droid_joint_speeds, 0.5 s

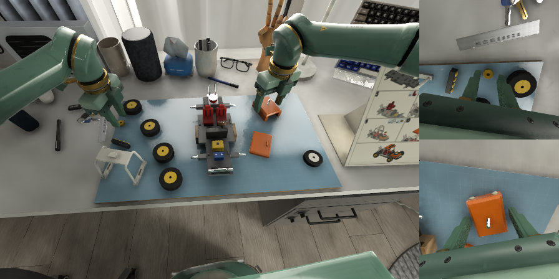R joints 107 43 -103 86 -116 92 1, 594 -265 39, 0 0 -100, 25 -97 0, 72. L joints 88 33 -73 81 -144 115 76, 611 203 40, 0 0 -100, 94 -35 0, 31. Torso joints 178. Base. Head -9 56. Camera 213 -12 457, 55 -9 -83, -16 -99 0

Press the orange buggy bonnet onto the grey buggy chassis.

[-0.03, -0.01, 0.00, -0.03, 0.00, -0.02, 0.00, 0.53, 0.00, 0.00, 0.00, 0.00, 0.00, 0.00, 0.00, 0.71, 0.000, 0.000, 0.000, 0.000, 0.00, 0.00]
